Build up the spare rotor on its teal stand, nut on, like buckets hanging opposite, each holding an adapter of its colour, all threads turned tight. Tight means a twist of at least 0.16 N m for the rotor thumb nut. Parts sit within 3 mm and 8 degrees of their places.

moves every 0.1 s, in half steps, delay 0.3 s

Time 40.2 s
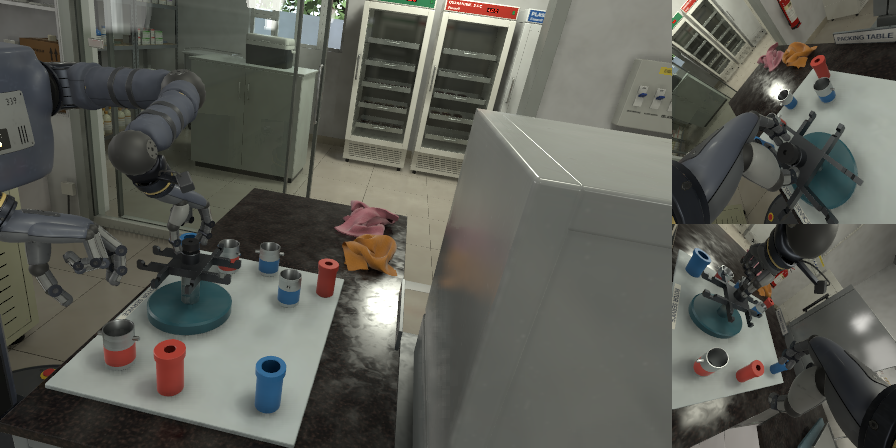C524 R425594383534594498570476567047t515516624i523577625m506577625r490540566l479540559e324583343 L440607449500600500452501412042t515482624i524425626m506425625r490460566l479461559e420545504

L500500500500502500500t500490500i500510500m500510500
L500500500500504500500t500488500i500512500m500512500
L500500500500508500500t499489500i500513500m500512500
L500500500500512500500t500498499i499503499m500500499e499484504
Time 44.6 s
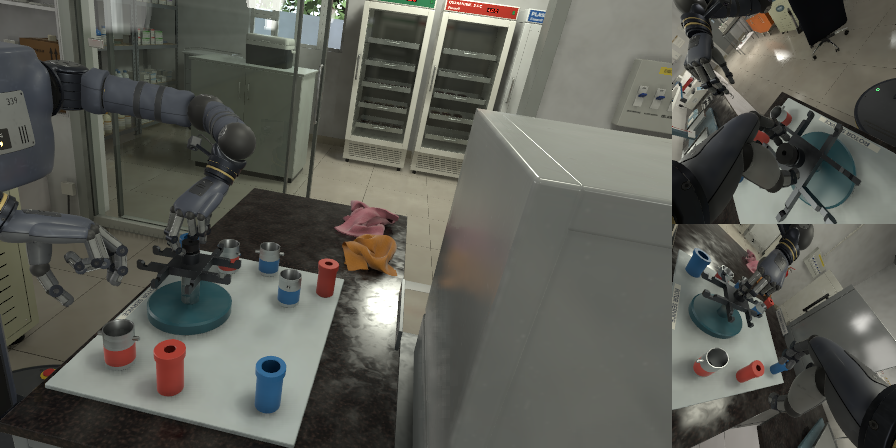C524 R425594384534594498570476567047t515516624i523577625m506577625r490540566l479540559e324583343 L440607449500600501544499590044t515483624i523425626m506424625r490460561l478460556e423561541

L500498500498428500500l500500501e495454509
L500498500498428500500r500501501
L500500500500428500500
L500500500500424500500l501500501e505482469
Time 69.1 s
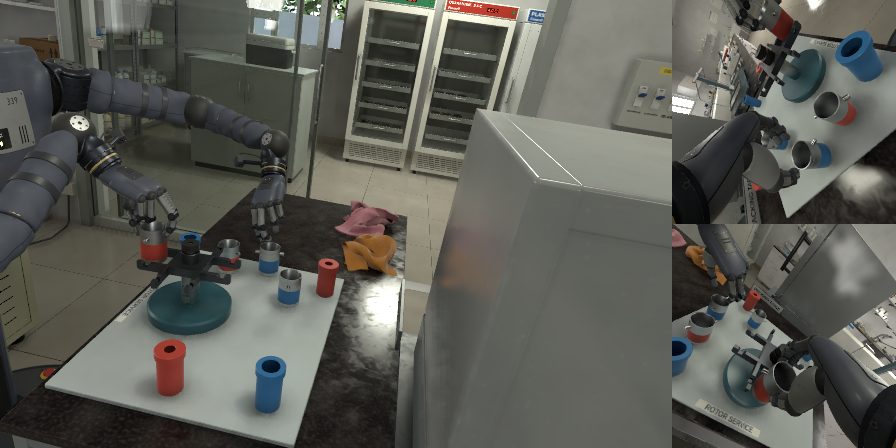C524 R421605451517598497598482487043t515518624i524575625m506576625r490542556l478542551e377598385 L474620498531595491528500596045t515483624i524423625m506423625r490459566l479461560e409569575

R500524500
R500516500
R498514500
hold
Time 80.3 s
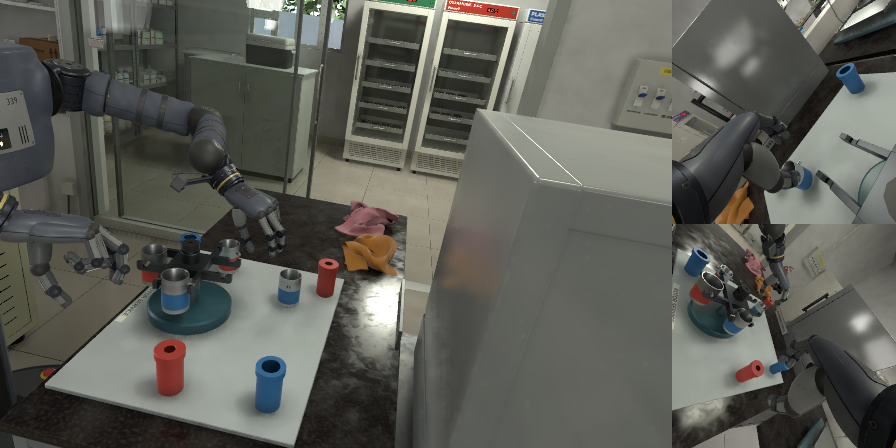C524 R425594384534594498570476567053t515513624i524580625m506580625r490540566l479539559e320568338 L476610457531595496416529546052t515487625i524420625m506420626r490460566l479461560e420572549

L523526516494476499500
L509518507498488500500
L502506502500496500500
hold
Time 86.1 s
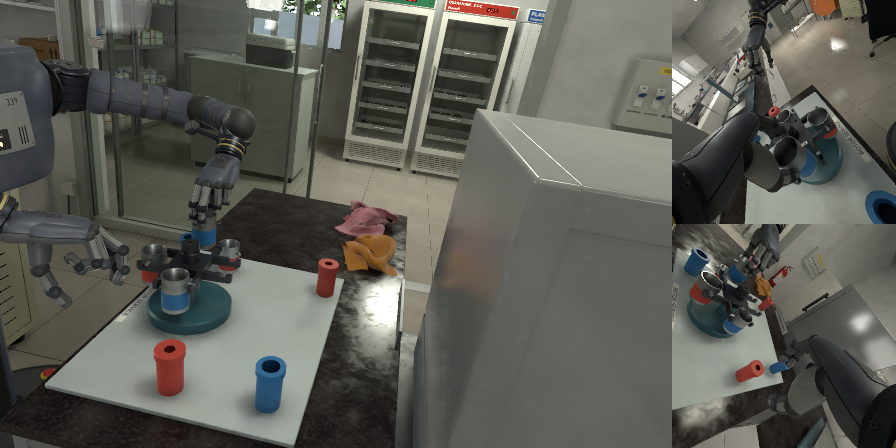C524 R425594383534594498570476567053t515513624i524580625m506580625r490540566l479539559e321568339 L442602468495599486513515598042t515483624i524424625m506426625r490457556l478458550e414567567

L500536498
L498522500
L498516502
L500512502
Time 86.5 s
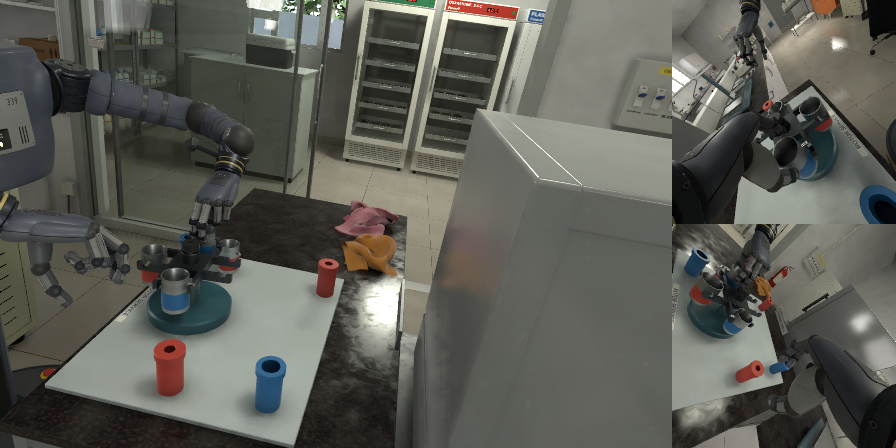C524 R425594384534594498570476567053t515513624i524580625m506580625r490540566l479539559e321568339 L442612468495599485513515598042t515483624i524424625m506426625r490457556l478458550e413572567

L500508500
hold
hold
Lt503466490i498518496m500515496
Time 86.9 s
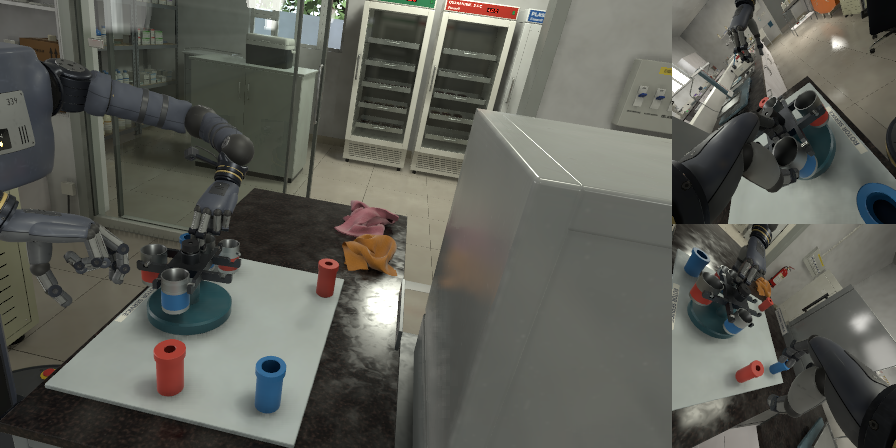C524 R425594384534594498570476567053t515513624i524580625m506580625r490540566l479539559e321568339 L442616468495599485513515598042t515482624i524424625m506426625r490457556l478458550e413574567

Lt501488498i499506499m500505499
Lt500501500i500499500m500499500
Lt500502500i500498500m500498500
Lt500503500i500497500m500497500
Lt500503500i500496500m500496500
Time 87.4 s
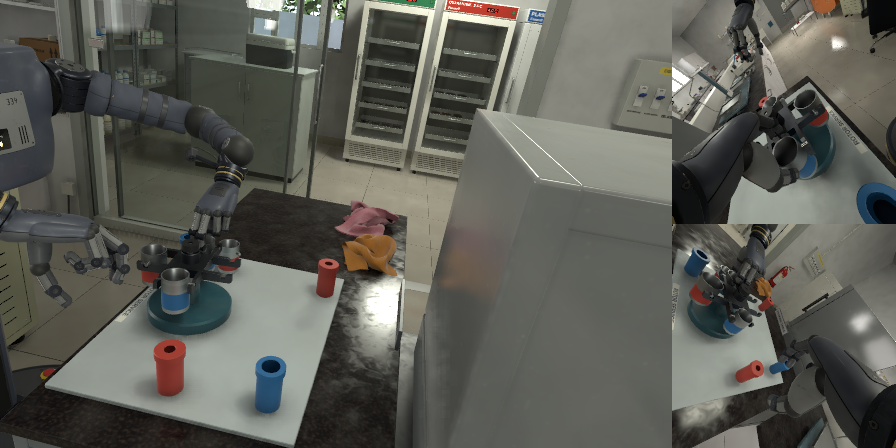C524 R425594384534594498570476567053t515513624i524580625m506580625r490540566l479539559e321568339 L442616468495599485513515598043t515483625i524424625m506425625r490457556l478458550e412575567

Lt500505500i500495500m500495500r500502504l500502504
Lt500502500i500498500m500498500l500501503
L500498500t500499500i500501500m500498500r500502507l501502505
L500484500r500500504l501501502
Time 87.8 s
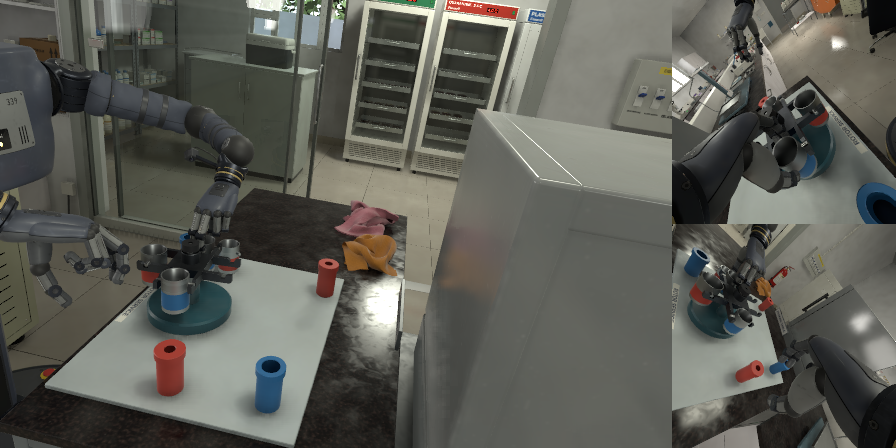C524 R425594384534594498570476567053t515513624i524580625m506580625r490540566l479539559e321568339 L442617468495599485513515598050t515487625i524420625m506422625r490457556l478458550e412575567

L500466500500498500500r500500504l500500502e503476506
L501458504500484500500r500500502l500500502e499470516
L502460510500466502500r500500502
L504474522498450502500m500501500r500500502
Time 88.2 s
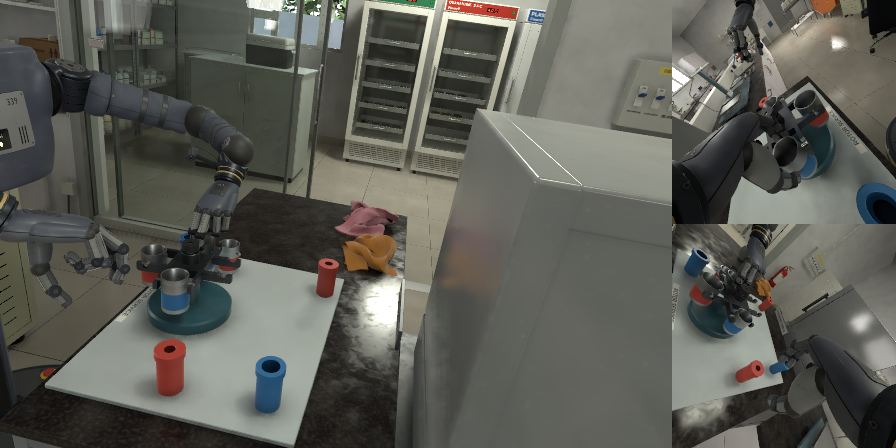C524 R425594384534594498570476567053t515513624i524580625m506580625r490540566l479539559e321568339 L442615468495599485513515598053t515488625i524419625m506419625r490459562l479460555e413574567

L507488529498442502500l500500502
L505500532499438504500r500501501
L505506530497436505500
L506510525495436505500l501500501
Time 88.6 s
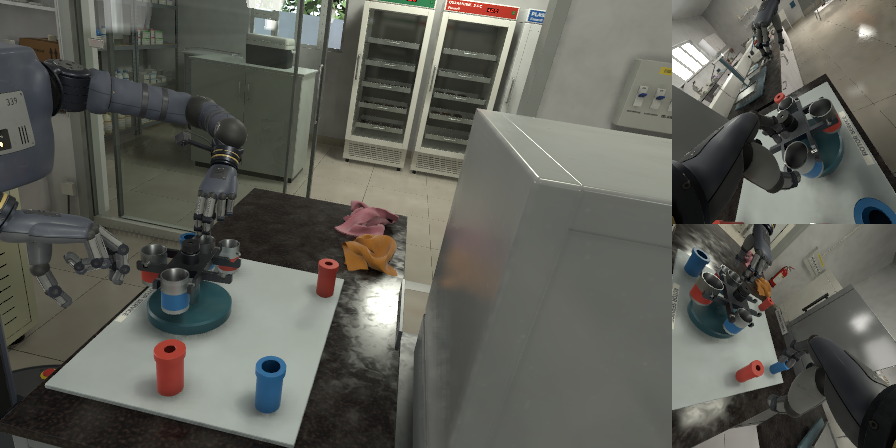C524 R425594383534594498570476567053t515513624i524580625m506580625r490540566l479539559e321568339 L443607470498599484489515598053t515487625i524420625m506419625r490459565l478460557e410568573

L506510525495438505500
L506510525495438505500
L506510525495436505500
L506510523495436507500
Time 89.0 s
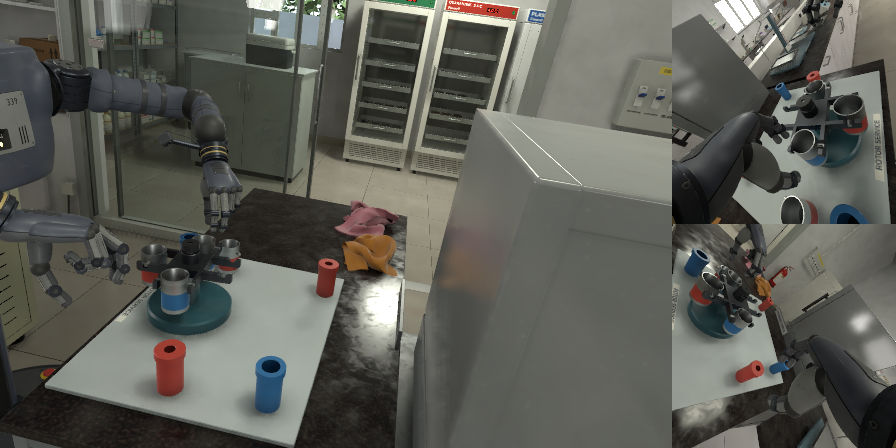C524 R425594384534594498570476567053t515513624i524580625m506580625r490540566l479539559e321568339 L445608477503598482445516582052t515487625i524420625m506420625r490460566l478460559e405566582

L506510523493436507500e506516487
L506510523493436505500e509516484
L506510523491438506500e511520480
L506512523491438508500e514522475
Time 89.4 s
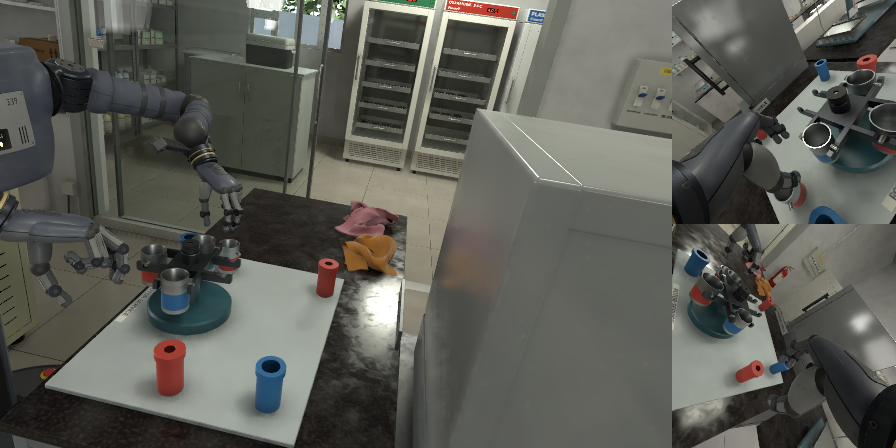C524 R425594384534594498570476567053t515513624i524580625m506580625r490540566l479539559e321568339 L446611482508598481413516546052t515487625i524420625m506420625r490460566l479461559e403571582

L506512525491438508500e515520471
L507514527489438508500
L507514527489440508500
L504518524489444508500
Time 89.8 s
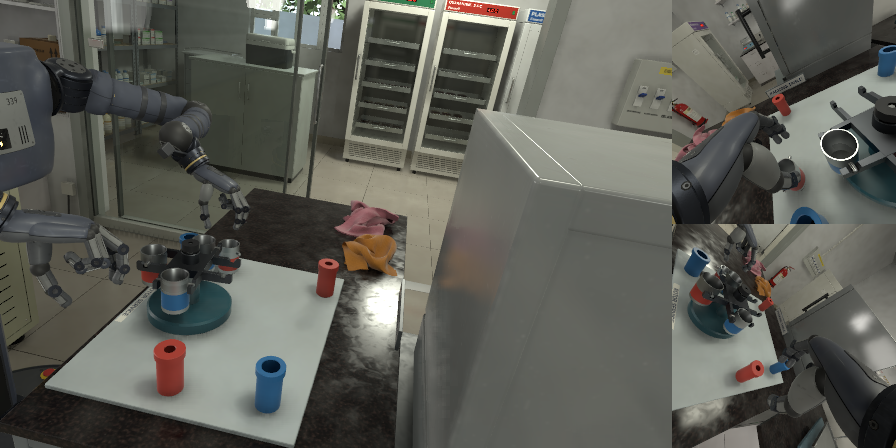C524 R425594384534594498570476567053t515513624i524580625m506580625r490540566l479539559e320568339 L448613488513597479401513499052t515487625i524420625m506420625r490460566l479461559e405575578

L503520520491450508500
L502520514493464505500
L503516506494476503500e504508487
L500510502498488502500
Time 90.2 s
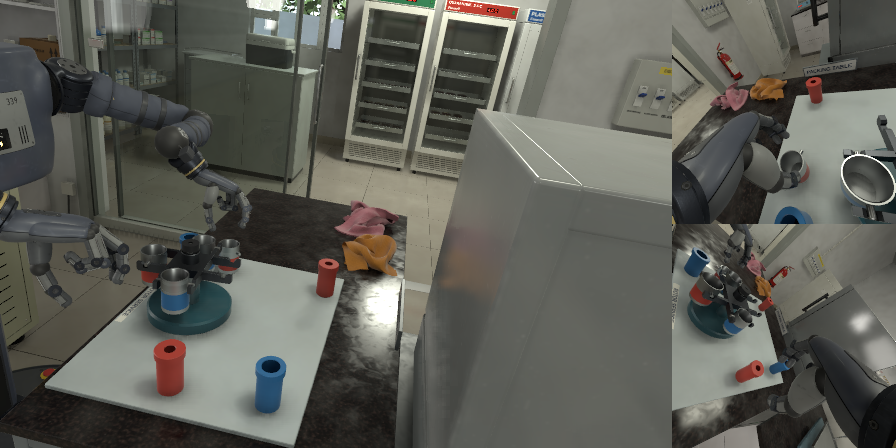C524 R425594384534594498570476567053t515513624i524580625m506580625r490540566l479539559e320568339 L449616493517596477411505454052t515487625i524420625m506420625r490460566l479461559e407580573

L500502500500496500500
L500500500
hold
L500502500t500504500i500495500m500495500
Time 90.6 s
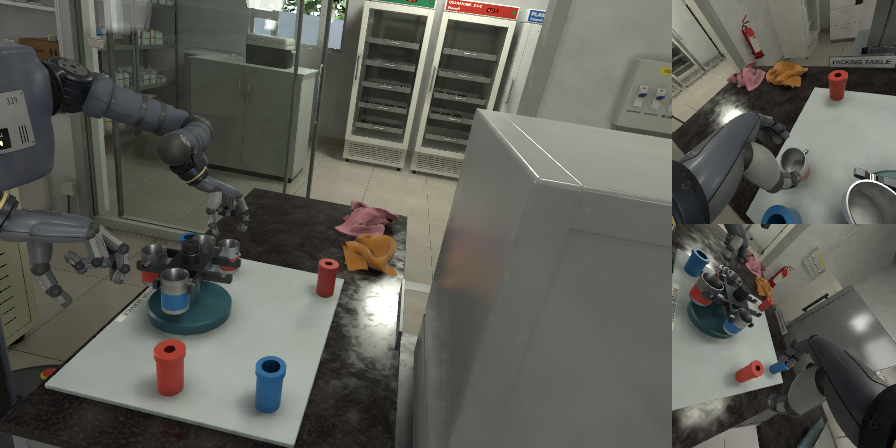C524 R425594384534594498570476567053t515513624i524580625m506580625r490540566l479539559e320568339 L450619495519595477422500437052t515487625i524420625m506420625r490460566l479461559e408583570

L500514500t500505500m500494500
L500526500
L500534500
L498538500
L498534500
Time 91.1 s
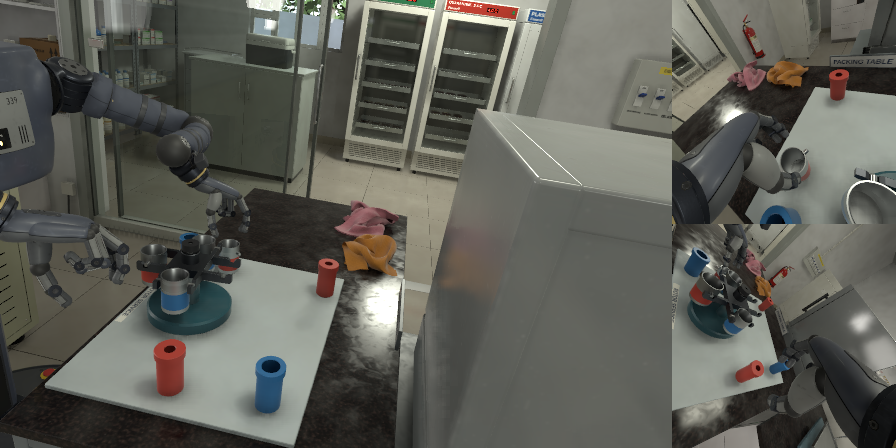C524 R425594384534594498570476567053t515513624i524580625m506580625r490540566l479539559e320568339 L450621495520595477422501437059t515490625i524416625m506416625r490460566l479461559e408583570

L500522500
L500512500
hold
hold
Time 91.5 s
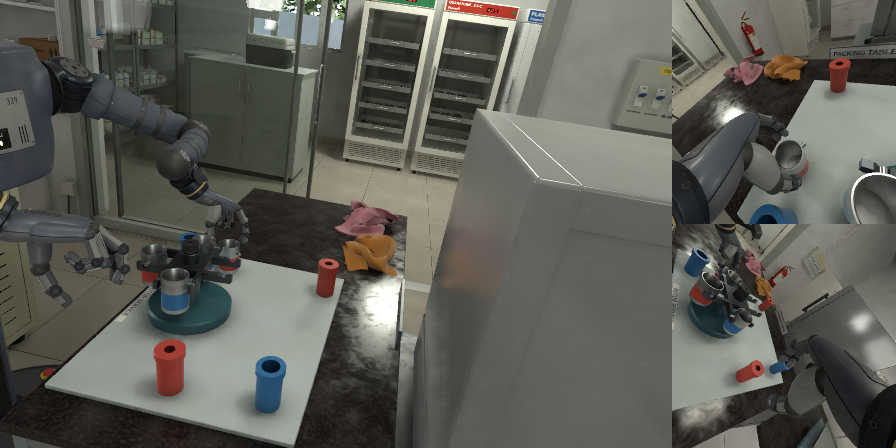C524 R425594384534594498570476567053t515513624i524580625m506580625r490540566l479539559e320568339 L449628495520595477422501437062t515492625i524415625m506414625r490460566l479461559e406587570

hold
L500498500t500492500i500509500m500508500
Lt500488500i500512500m500512500
L500498500t500488500i500512500m500512500
Lt500490500i500511500m500512500
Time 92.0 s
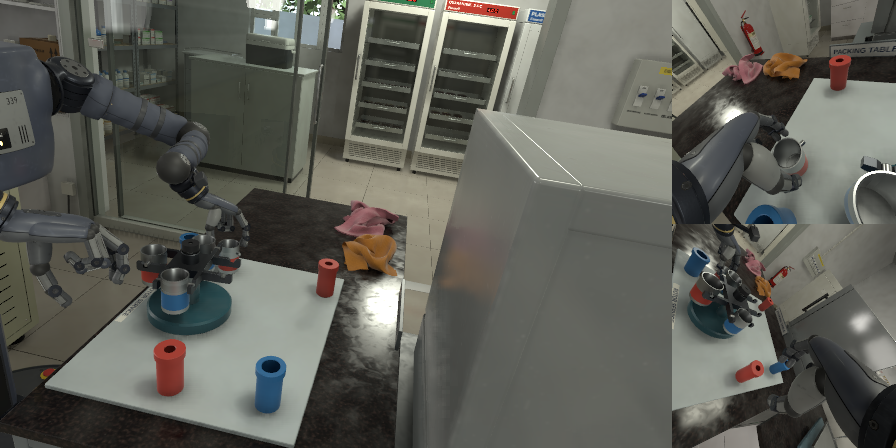C524 R425594384534594498570476567053t515513624i524580625m506580625r490540566l479539559e320568339 L450630495520595477422500437062t515492625i524415625m506414625r490460566l479461559e406587570

Lt501486498i499507499m500505499r500500499l500500499
Lt503468492i498513497m500511496r500500497l500500497
Lt505455483i497519494m499517492
Lt505457484i497521494r500500497l501500497
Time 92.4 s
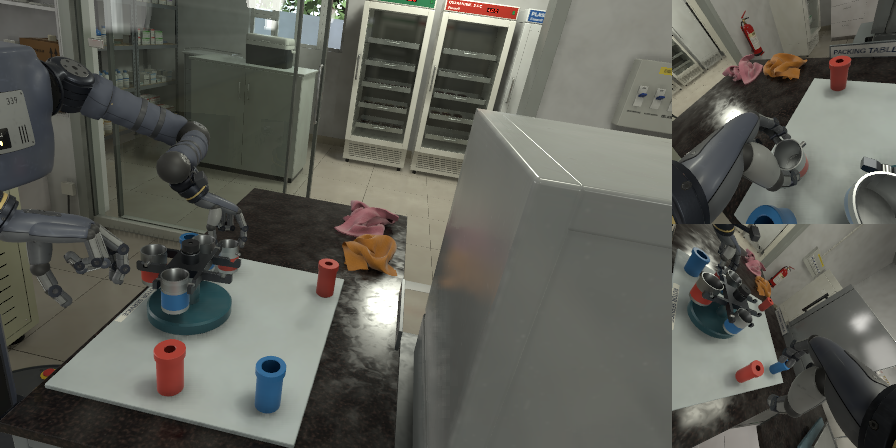C524 R425594384534594498570476567053t515513624i524580625m506580625r490540566l479539559e320568339 L450630495520595477422501437045t514486625i525426626m506426626r490460566l479461559e406587570

L500492500t505456483i497526493m499523492r500500497l501499498
L500478500t504457484r500500497l501499498
L500456500500506500500t503464488i498523494m500520494r500500497l500500498
L500436498500512502500t502468490i498520495m500516495r500500497l500500498e512464510
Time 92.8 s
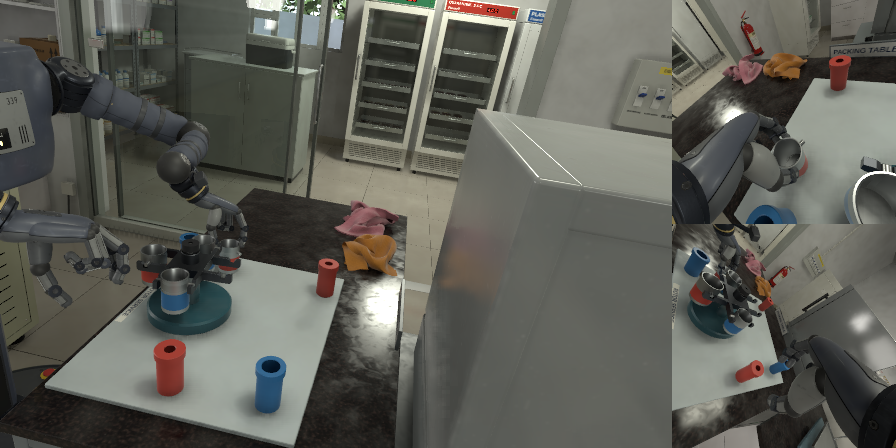C524 R425594384534594498570476567053t515513624i524580625m506580625r490540566l479539559e320568339 L450630495519595477422500437042t515482624i524424626m505424625r490460562l479460556e406587570

L503418491502524502500t503464488i498522494m500518494l500500498e514452510
L505402481504538501500t504459485i497523494m500520493r500499498l500499498e514448510
L510400462505548503500t505455483i497525493m500521492e518448499
L514408441505556503500l500499499
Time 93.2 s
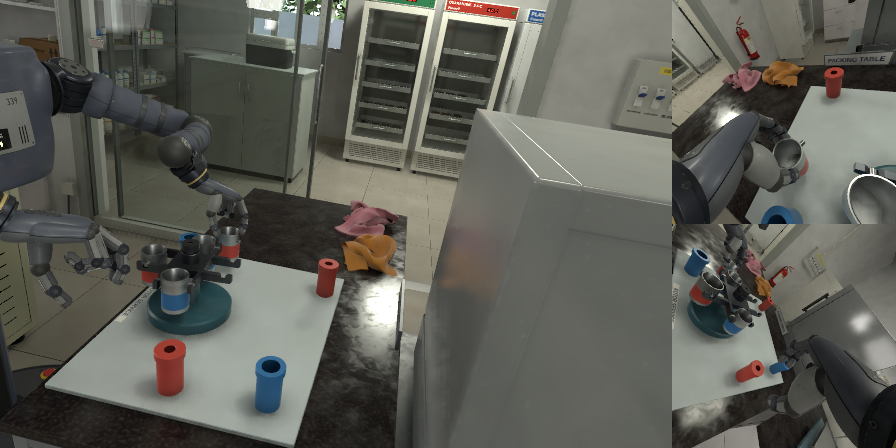C524 R425594384534594498570476567053t515513624i524580625m506580625r490540566l479539559e320568339 L450619495517596476418500442043t515483625i524425625m505425625r490460559l479460553e407583571

L519428418502560502500r499499499l500499499
L524456401500562500500
L526476392496562501500
L524490390494558501500r500498499e526496439
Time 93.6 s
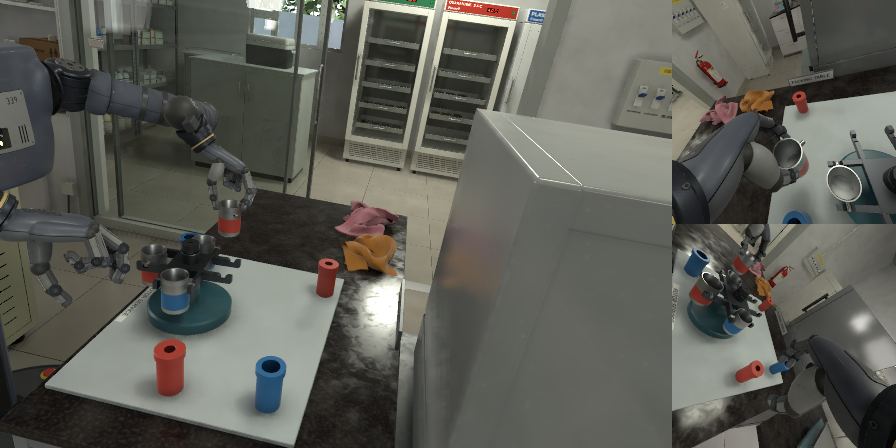C524 R425594384534594498570476567053t515513624i524580625m506580625r490540566l479539559e320568339 L452598484506597475403500478042t515483625i524425625m506425625r490459557l478459552e412572570

L521498399494548501500e523500435
L520502413496538499500e518504440
L515510435496526499500e511506456
L507520460496516499500
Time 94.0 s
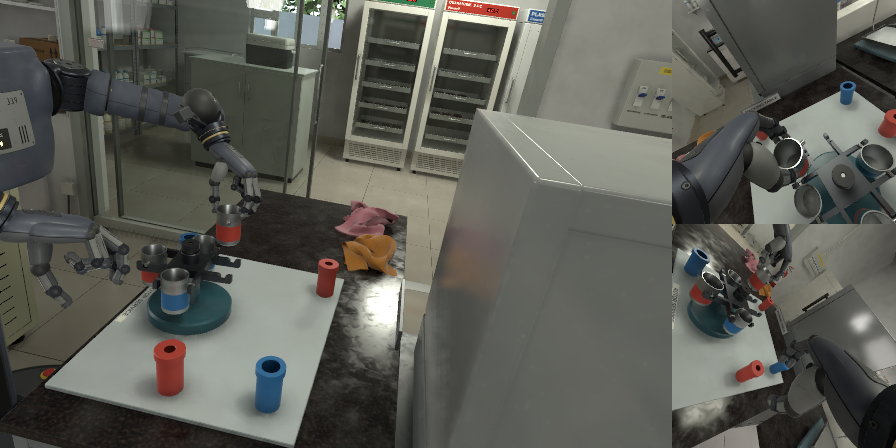C524 R425594384534594498570476567053t515513624i524580625m506580625r490540566l479539559e320568339 L457593461492596473403499523042t515483625i524425625m506425625r490458556l478458551e418569557

L503522483496508501500
L501512496498502500500
hold
hold
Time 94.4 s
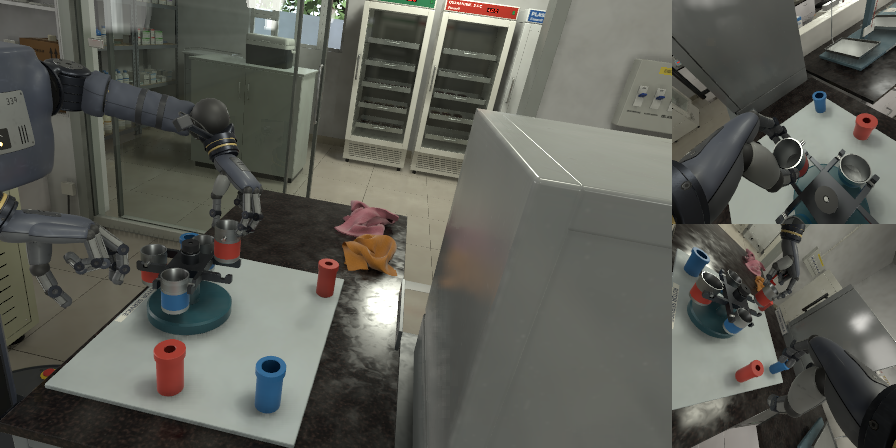C524 R425594383534594498570476567053t515513624i524580625m506580625r490540566l479539559e320568339 L459596448488595473408500540042t515483625i524425625m506425625r490457556l478458551e421570547

L502504502500502498500
L505508503502502498500
L503514504
L500522500
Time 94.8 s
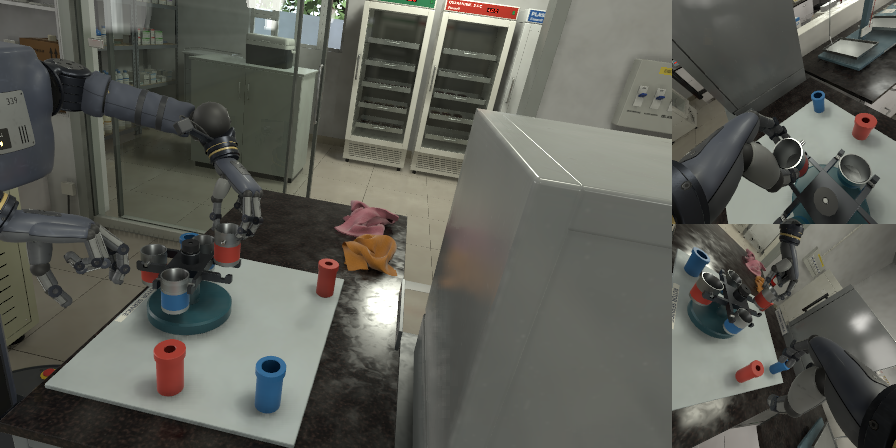C524 R425594383534594498570476567053t515513624i524580625m506580625r490540566l479539559e320568339 L459597448488595472409500541042t515483625i524425625m506425625r490457556l478458551e421571547

L500534500
L498544500
L500548500
L500548502
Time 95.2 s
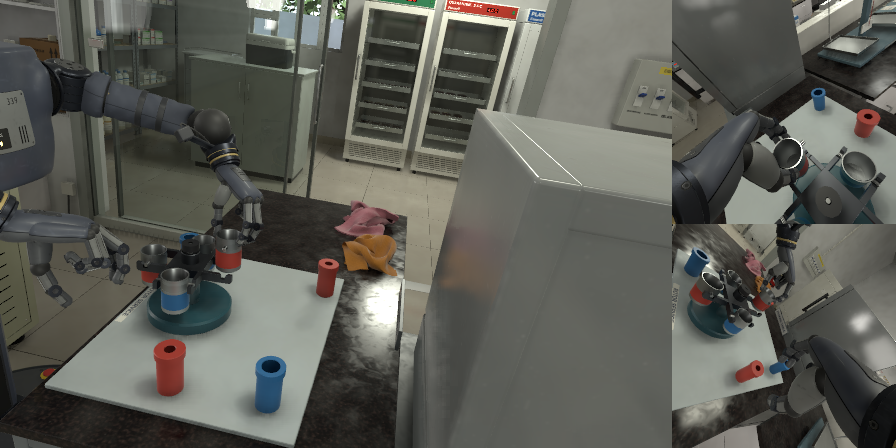C524 R425594384534594498570476567053t515513624i524580625m506580625r490540566l479539559e320568339 L460601448488596473409501541042t515483625i524425625m506425625r490457556l478458551e420573547

L500536500
L500524500
L498516500
L498514500
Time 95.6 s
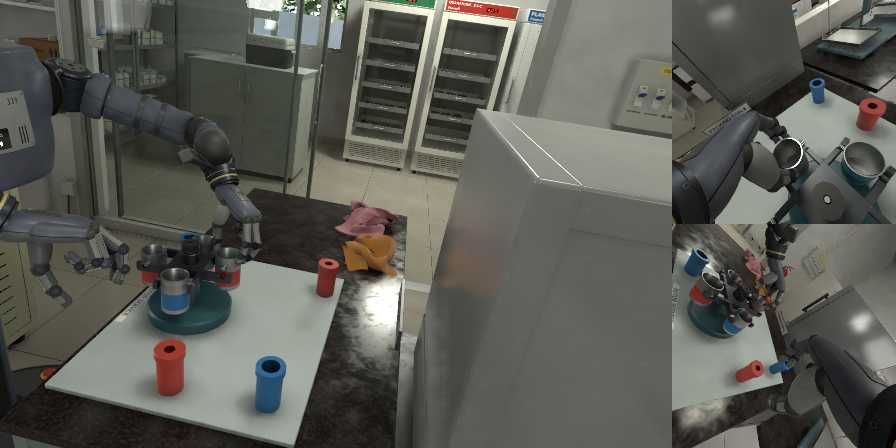C524 R425594384534594498570476567053t515513624i524580625m506580625r490540566l479539559e320568339 L460612448488596473409500541042t515483625i524425625m506425625r490457556l478458551e419578548

L500508498500504500500
L501502494500510500500
L501500492500512500500
L499500492500512500500
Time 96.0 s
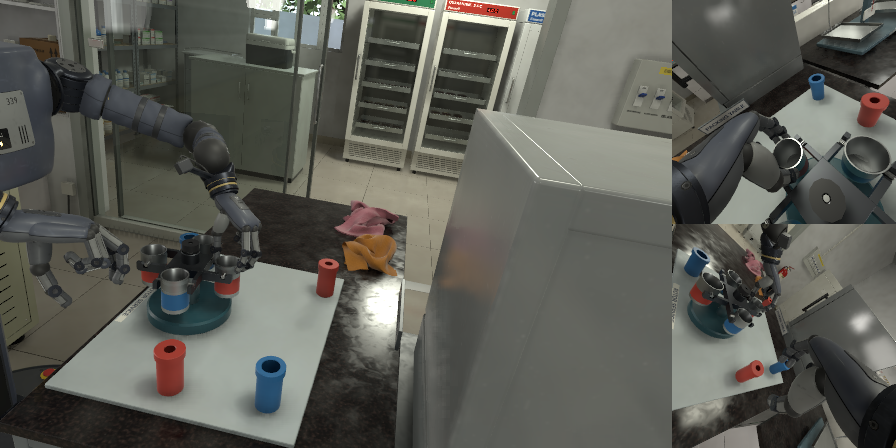C524 R425594384534594498570476567053t515513624i524580625m506580625r490540566l479539559e320568339 L460615448488596473409500542042t515483625i524425625m506425625r490457556l478458551e418581548

L499500492500510500500e504492497
L499500492500510500500
hold
hold
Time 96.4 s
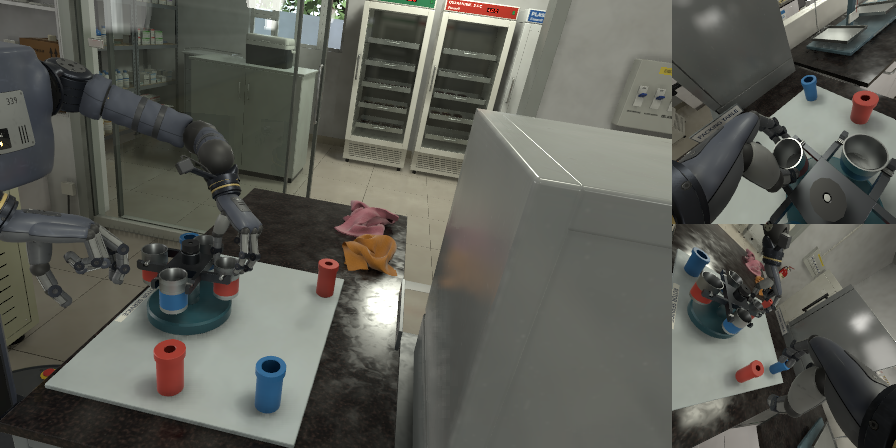C524 R425594384534594498570476567053t515513624i524580625m506580625r490540566l479539559e320568339 L460615446486596474413500550042t515483625i524425625m506425625r490457556l478458551e418581547

L500500502500498500500
L501500504500494500500
hold
hold
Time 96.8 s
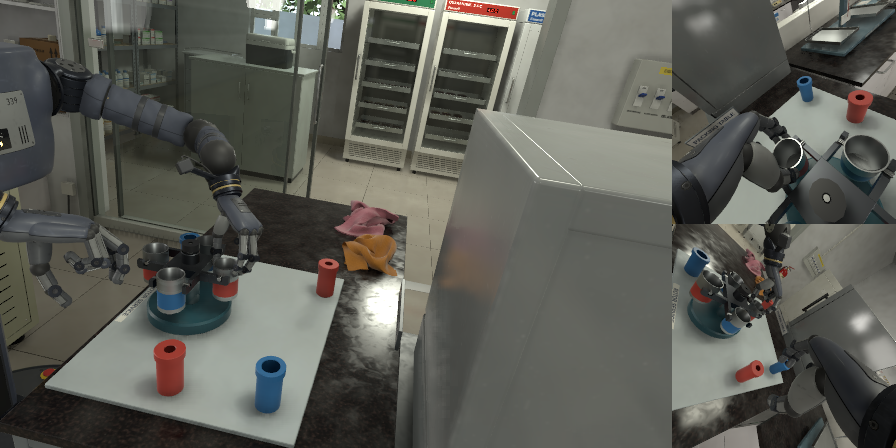C524 R425594384534594498570476567053t515513624i524580625m506580625r490540566l479539559e320568339 L459615446485596475415500552042t515483625i524425625m506425625r490457556l478458551e419579546

hold
R509510505498494500500t500496500i500505500m500504500 Lt501476494i499513497m500511497
R520524511494488501500 Lt499500500i500501500m500501500
R535540516490478502500 L500502500t500501500i500498500m500499500
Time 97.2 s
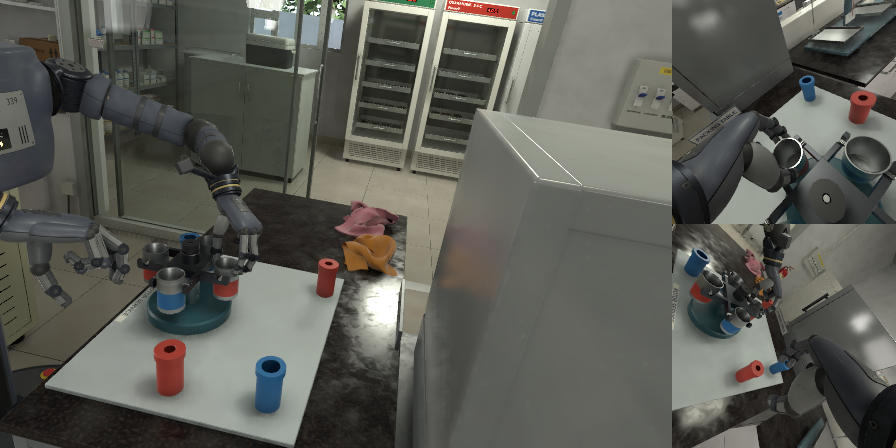C524 R425594384534594498570476567053t515513624i524580625m506580625r490540566l479539559e320568339 L460615446486596474414500550042t515483625i524425625m506425625r490457556l478458551e418580547

R548552522488466502500i500501500 L500498500t500502500i500497500m500497500
R557562527484456503500m500501500 L500484500t500502500i500496500m500496500
R560564528480452503500 L499466504500502498500t500506500i500494500m500494500r500501502l500501501
R555562527482454503500 L485448519500516490500t501503500i499497500m500496500r500503503l500500503
